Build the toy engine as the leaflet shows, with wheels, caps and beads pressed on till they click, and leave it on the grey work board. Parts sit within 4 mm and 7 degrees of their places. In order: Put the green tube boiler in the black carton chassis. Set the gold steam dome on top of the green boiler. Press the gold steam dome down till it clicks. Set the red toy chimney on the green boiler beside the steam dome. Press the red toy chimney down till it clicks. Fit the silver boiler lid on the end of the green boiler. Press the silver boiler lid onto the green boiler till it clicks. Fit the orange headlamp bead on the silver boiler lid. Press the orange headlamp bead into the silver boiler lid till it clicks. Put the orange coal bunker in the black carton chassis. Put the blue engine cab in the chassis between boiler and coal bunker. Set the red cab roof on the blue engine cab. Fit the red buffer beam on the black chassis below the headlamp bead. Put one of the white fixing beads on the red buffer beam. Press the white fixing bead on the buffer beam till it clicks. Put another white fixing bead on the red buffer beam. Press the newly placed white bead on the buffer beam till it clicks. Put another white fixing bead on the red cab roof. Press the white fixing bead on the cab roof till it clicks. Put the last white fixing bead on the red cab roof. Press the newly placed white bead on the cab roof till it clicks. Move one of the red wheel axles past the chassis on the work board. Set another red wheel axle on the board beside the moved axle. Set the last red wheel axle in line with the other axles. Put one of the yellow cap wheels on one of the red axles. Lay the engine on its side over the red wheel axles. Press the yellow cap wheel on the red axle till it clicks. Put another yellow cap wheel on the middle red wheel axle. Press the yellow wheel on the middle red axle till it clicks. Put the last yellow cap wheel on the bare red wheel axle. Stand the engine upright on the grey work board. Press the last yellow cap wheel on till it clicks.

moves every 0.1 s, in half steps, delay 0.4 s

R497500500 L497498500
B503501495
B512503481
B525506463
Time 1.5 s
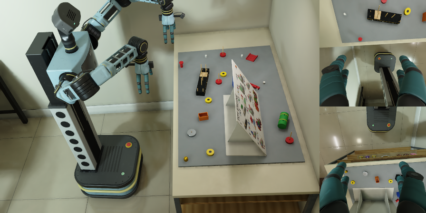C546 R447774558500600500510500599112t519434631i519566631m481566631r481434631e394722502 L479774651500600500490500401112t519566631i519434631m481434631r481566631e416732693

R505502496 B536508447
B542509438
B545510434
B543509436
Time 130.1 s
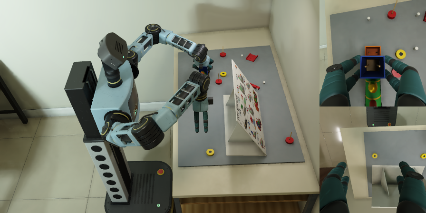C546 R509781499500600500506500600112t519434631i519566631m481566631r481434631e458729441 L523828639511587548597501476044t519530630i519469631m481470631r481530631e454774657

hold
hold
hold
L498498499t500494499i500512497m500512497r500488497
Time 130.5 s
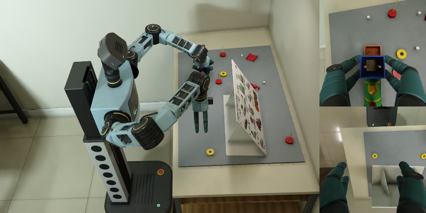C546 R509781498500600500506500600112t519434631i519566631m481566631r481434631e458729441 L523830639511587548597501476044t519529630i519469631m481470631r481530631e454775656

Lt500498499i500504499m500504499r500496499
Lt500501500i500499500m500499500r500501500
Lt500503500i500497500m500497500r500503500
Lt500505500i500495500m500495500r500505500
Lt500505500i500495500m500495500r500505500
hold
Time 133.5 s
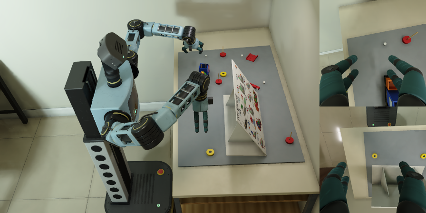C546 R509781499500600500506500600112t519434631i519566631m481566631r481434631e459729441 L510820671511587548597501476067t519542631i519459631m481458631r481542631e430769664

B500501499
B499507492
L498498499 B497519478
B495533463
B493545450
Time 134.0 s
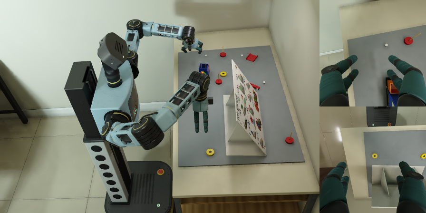C546 R509781499500600500506500600112t519434631i519566631m481566631r481434631e459729441 L510820673511587548597501476067t519542631i519459631m481458631r481542631e429769664

B492552442
B492556437
B493555437
B493551442
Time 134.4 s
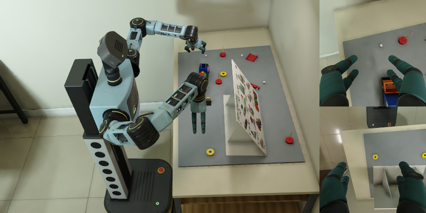C546 R506781498500600500511500599112t519434631i519566631m481566631r481434631e452729445 L517820672513587548596502470067t519542631i519459631m481458631r481542631e436769669

B494542452
B495531465
B498517481
B498508490
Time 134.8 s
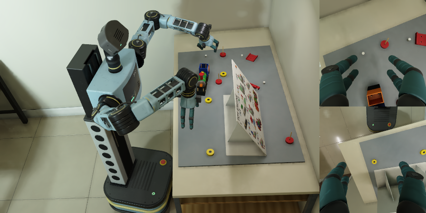C546 R496781505500600500529500596112t519434631i519566631m481566631r481434631e434729460 L537820674522587544589501454067t519542631i519459631m481458631r481542631e457769684

B493511485
B486524469
B480539453
B476549443
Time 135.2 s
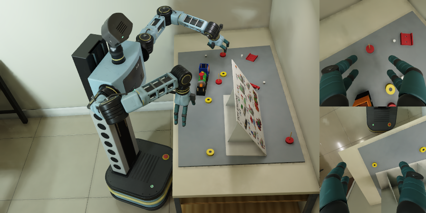C546 R492781510500600500539500592112t519434631i519566631m481566631r481434631e424729471 L551821673526587542583501445067t519542631i519459631m481458631r481542631e472769691

L502504511499500502500 B473554437
L502502501 B473554436
B475550440
B479542449
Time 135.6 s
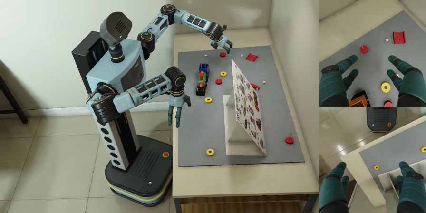C546 R484781510500600501546500589112t519434631i519566631m481566631r481434631e415729480 L556820669530587540579502438067t519542631i519459631m481458631r481542631e479769696

B485530463
B491517479
hold
hold
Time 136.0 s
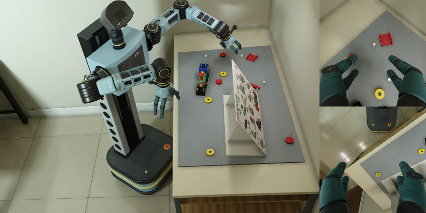C546 R470781524500600500561500579112t519434631i519566631m481566631r481434631e396729505 L570821667536587534566502425067t519542631i519459631m481458631r481542631e499769704

hold
hold
hold
hold
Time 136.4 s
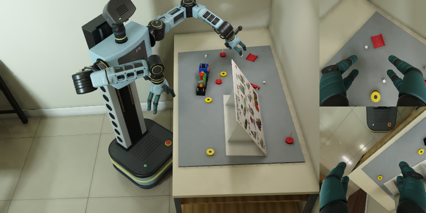C546 R465781529500600500567500574112t519434631i519566631m481566631r481434631e389729515 L575821664538587531561502420067t519542631i519459631m481458631r481542631e507769707

hold
hold
L506504505499498502500
L519510514498496503500
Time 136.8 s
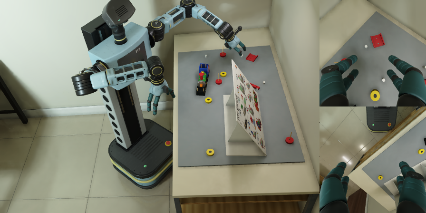C546 R465781528500600500567500574112t519434631i519566631m481566631r481434631e390729515 L575820664538587531561502421067t519542631i519459631m481458631r481542631e506769707

L541524528494490505500
L563534540491486508500
L581544548487480510500
L592550557485478514500
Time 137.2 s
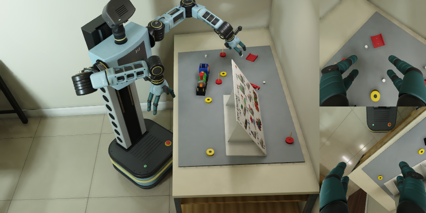C546 R465781528500600500567500574112t519434631i519566631m481566631r481434631e390729515 L575821664538587531561502421067t519542631i519459631m481458631r481542631e507769707

L592552557483476512500
L586550555483474512500
L570544543484476511500
L555540534487480508500
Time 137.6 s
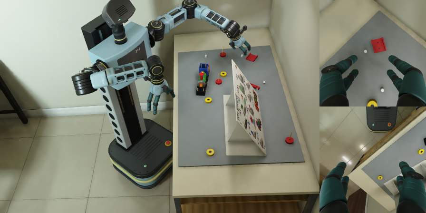C546 R465781529500600500567500574112t519434631i519566631m481566631r481434631e390729515 L584826670531590530566502425067t519542631i519459631m481458631r481542631e509770704

L533530522489486504500
L519522514493490502500
hold
hold
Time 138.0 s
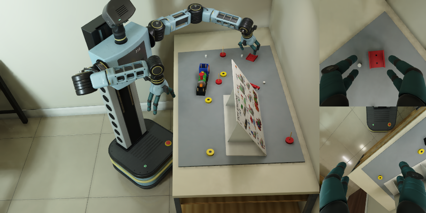C546 R465781529500600500567500574112t519434631i519566631m481566631r481434631e390729515 L598835678519595525576501435067t519542631i519459631m481458631r481542631e517774694

hold
hold
hold
hold
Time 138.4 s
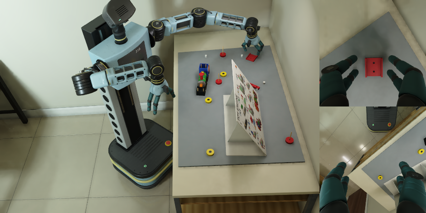C546 R465781528500600500567500574112t519434631i519566631m481566631r481434631e390729515 L603839681515597521580500440067t519542631i519459631m481458631r481542631e520776688

hold
L497508498
L497520498498498499500
L497534498
L497542498t500494500i500506500m500506500r500493500
L497538498t500488500i500512500m500512500r500487500
L497528498t500488500i500512500m500512500
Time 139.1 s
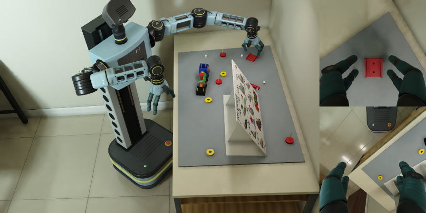C546 R465781528500600500567500574112t519434631i519566631m481566631r481434631e390729515 L603840681515597521581500441067t519542631i519459631m481458631r481542631e521776687

L498514499i500507500m500508500r500493500
L497506500t500498499i500505499m500505499r500495499
Lt500496499i500508499m500511499r500490499
Lt500495499i500511498m500514498r500486498
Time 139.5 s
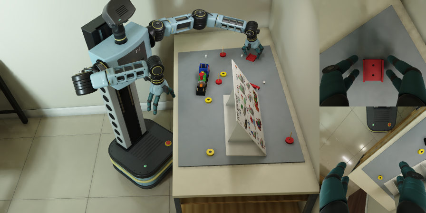C546 R465781528500600500567500574112t519434631i519566631m481566631r481434631e390729515 L603846681515597521581500441058t519537631i519463631m481462631r481537631e521778686

L497500500t500495499m500514498
Lr500487498
hold
Li500501500
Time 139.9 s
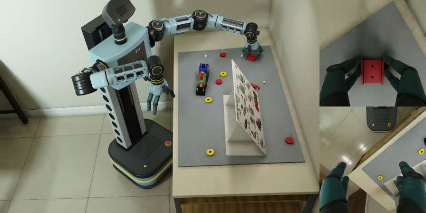C546 R465781528500600500567500574112t519434631i519566631m481566631r481434631e390729515 L603848681515597520581500441042t519529631i519471630m481466631r481533631e521779685

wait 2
L497492500
L497482500501498498500
L491464498501492498500
L482444494501482498500
L462428484500464500500
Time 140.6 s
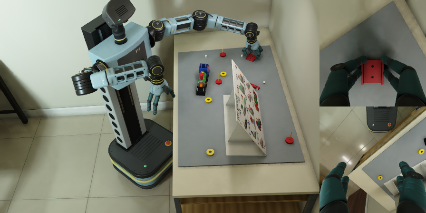C546 R465781528500600500567500574112t519434631i519566631m481566631r481434631e390729515 L603848681515597520581500441028t519525630i519480629m481467631r481532631e521779685

L440420473500446500500
L416422462499434502500
L398428453499428502500
L384436448499424502500
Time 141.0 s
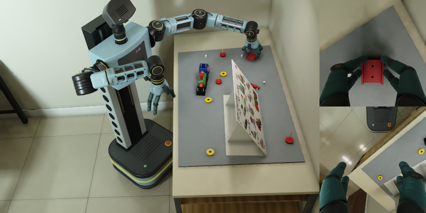C546 R465781528500600500567500574112t519434631i519566631m481566631r481434631e390729515 L602844680515597521583499444028t519525630i519480629m481467631r481532631e520777687

L376442445500424503500
L372446444500426503500
L370452443500426503500
L369456442499426502500
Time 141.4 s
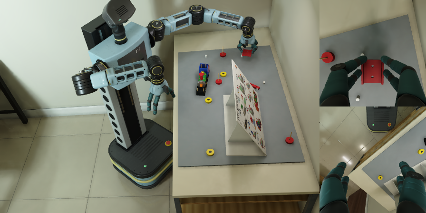C546 R465781528500600500567500574112t519434631i519566631m481566631r481434631e390729515 L591831675508597525597499474028t519525630i519480629m481467631r481532631e517773694

L366458442498426503500
L366462442499426504500
L363464442499424504500
L364470441499422504500
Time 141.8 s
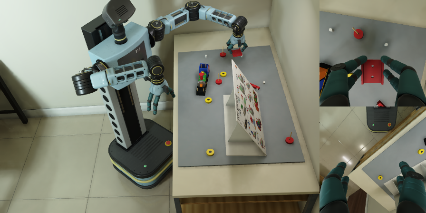C546 R465781528500600500567500574112t519434631i519566631m481566631r481434631e390729515 L571823666498597526599498515028t519525630i519480629m481467631r481532631e513771700

L366476442498422503500
L372484444498422503500
L381494448498422503500
L398506456499428504500e488500513
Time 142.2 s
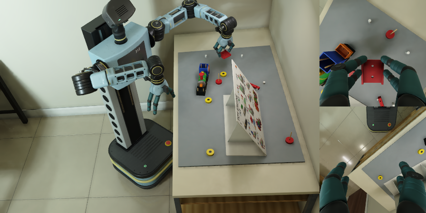C546 R465781528500600500567500574112t519434631i519566631m481566631r481434631e390729515 L550816656488597522584498554028t519525630i519480629m481467631r481532631e509769704

L418518466499436504500e488502513
L444522478499450504500e492504511
L465520486498466503500
L483512492499480502500
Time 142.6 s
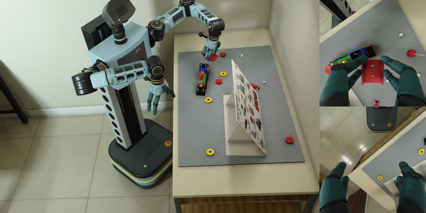C546 R465781528500600500567500574112t519434631i519566631m481566631r481434631e390729515 L529814647481597514554498584028t519525630i519480629m481467631r481532631e506767707

hold
L496502499
hold
hold
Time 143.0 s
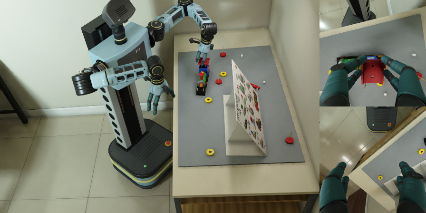C546 R465781528500600500567500574112t519434631i519566631m481566631r481434631e390729515 L519817642476597507526499597028t519525630i519480629m481467631r481532631e504768709

hold
hold
hold
hold
L498498499
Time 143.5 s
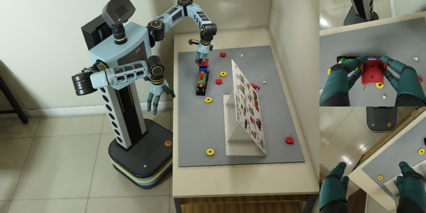C546 R465781528500600500567500574112t519434631i519566631m481566631r481434631e390729515 L518818642475597506522499598028t519525630i519480629m481467631r481532631e504768710

L500498497
L501500496498500499500
L500502493
L499508494500502497500
L500512497
L498518499
L497520500
L497518500
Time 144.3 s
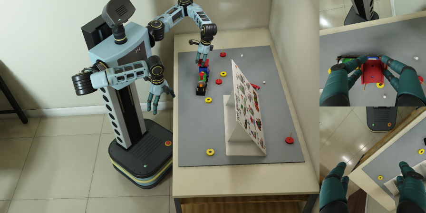C546 R465781528500600500567500574112t519434631i519566631m481566631r481434631e390729515 L518818641476597506522500598028t519525630i519480629m481467631r481532631e504768709

L497514500
hold
L497504500
hold
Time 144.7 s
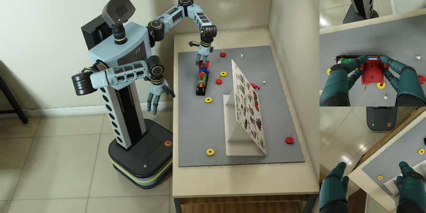C546 R465781528500600500567500574112t519434631i519566631m481566631r481434631e390729515 L519820641476597506523499597028t519525630i519480629m481467631r481532631e504768709

hold
hold
Li500499500
Lt500503501i500495501m500509499r500492499
